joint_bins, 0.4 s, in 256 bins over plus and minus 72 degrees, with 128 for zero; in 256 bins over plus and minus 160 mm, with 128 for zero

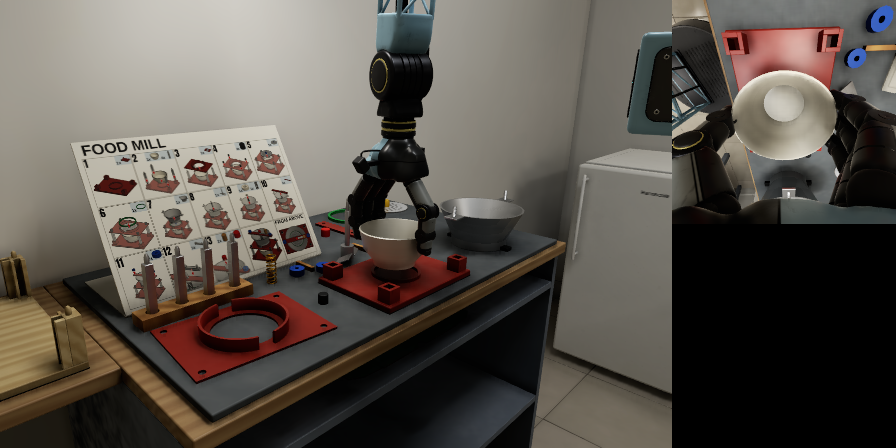R joints 10 46 -2 130 24 4 -14, 517 -95 107, 0 0 -100, 93 -36 0, 118, tips 0 -72 175, 30 61 178, 0 70 178, -30 64 178. Torso joints 687. Base. Camera 175 722 393, 47 -83 -29, -87 -50 0

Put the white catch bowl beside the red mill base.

130 130 129 128 127 127 127 173 128 128 128 128 128 128 128 128 128 128 128 128 128 128 128 128
